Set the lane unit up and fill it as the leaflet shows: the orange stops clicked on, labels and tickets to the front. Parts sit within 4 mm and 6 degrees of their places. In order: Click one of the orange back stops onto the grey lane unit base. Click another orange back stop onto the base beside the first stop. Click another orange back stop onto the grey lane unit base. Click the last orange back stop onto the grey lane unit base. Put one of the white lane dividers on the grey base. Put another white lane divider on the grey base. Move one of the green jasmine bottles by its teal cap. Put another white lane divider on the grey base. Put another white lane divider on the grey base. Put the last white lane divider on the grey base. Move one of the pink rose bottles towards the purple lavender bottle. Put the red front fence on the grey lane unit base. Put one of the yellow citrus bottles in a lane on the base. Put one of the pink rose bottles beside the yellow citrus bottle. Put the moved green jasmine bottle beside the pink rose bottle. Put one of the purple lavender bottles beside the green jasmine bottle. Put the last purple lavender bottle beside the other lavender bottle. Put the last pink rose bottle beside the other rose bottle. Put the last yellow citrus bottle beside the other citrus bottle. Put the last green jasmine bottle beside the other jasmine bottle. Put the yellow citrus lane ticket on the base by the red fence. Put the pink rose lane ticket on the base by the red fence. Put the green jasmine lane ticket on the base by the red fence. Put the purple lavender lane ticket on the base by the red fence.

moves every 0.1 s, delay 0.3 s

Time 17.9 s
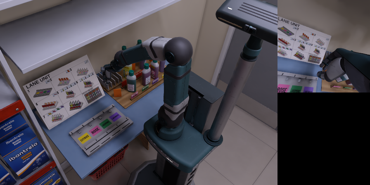C547 R454723480476595482465509593014t515532624i521562625m504561626e531620411

R518538548511515514500
R516535544510513512500
R512530537509510510500
R507518522506506506500
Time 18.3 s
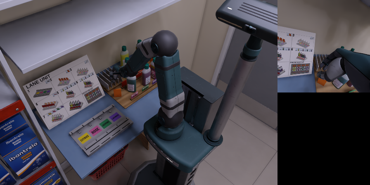C547 R459738500455589502488491599014t515532624i521562625m504561626e520623426

R504507509
hold
hold
hold
